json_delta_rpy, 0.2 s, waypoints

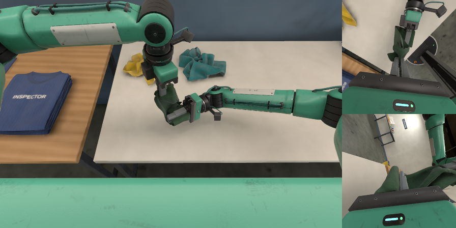R 441 0 142, -47 88 0, 12 6 99, 6. L 459 28 278, 0 0 -100, -88 -48 0, 5. Base. Head 0 57. Camera 126 -1 665, 54 0 -84, 0 -100 0

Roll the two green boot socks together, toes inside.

{"right": {"position": {"x": 0.0, "y": 0.0, "z": -0.1}, "rotation": {"roll": -2.5, "pitch": 5.1, "yaw": -0.1}, "grip": 0.00}, "left": {"position": {"x": 2.1, "y": -15.1, "z": -2.8}, "rotation": {"roll": 0.0, "pitch": 0.0, "yaw": -0.1}, "grip": 0.01}}
